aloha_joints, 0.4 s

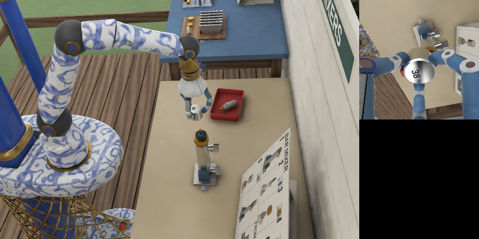R joints -7 20 16 95 -6 65 63, 492 157 289, 1 1 -100, 79 -61 0, 37, tips 0 -26 145, 23 14 145, -23 13 145. Torso joints 538. Base. Camera 800 -828 1227, -26 68 -68, 96 25 -11
[-0.128, 0.355, 0.279, 1.656, -0.104, 1.135, 1.094, 0.26, 0.000, -0.026, 0.145, 0.023, 0.014, 0.145, -0.023, 0.013, 0.145, 0.538, 0.000, 0.000, 0.000]

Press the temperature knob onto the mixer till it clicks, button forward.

[-0.063, 0.395, 0.254, 1.643, -0.117, 1.108, 0.968, 0.15, 0.000, 0.000, 0.132, -0.009, -0.005, 0.125, 0.009, -0.005, 0.125, 0.538, 0.000, 0.000, 0.000]
